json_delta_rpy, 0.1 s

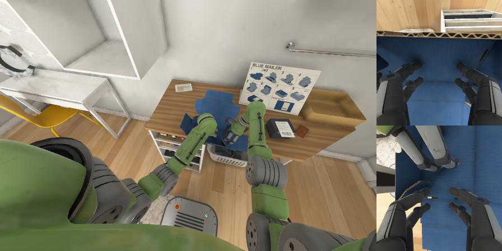R 548 -144 38, -13 35 -93, 99 -1 -14, 38, tips 19 -26 147, 18 28 147, -18 28 147, -18 -27 147. L 567 -21 25, 42 -3 -91, 5 100 -1, 68, tips 18 42 147, 18 -42 146, -18 -42 147, -18 43 147. Base. Camera 97 -30 722, 57 17 -80, 24 -97 -3

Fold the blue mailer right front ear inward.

{"right": {"grip": 0.31}, "left": {"grip": 0.67}}
